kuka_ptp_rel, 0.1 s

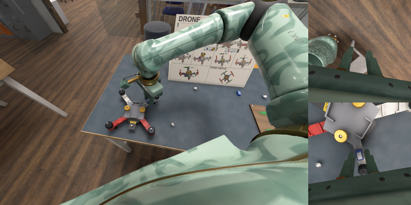R joints 110 30 -107 118 118 -88 5, 409 -92 57, -1 3 -100, 96 29 0, 25. L joints 75 82 -56 94 131 -124 -33, 437 519 121, 0 0 -100, 100 3 0, 31. Torso joints 276. Base. Head -20 57. Camera 157 -24 438, 51 -19 -84, -34 -94 0

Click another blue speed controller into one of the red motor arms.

R: PTP_REL {A1 2.29, A2 1.46, A3 0.81, A4 0.83, A5 3.17, A6 -1.54, A7 -1.40}
R: GRIP(28.8)
L: PTP_REL {A1 0.02, A2 -0.02, A3 -0.01, A4 0.02, A5 0.01, A6 -0.03, A7 0.06}
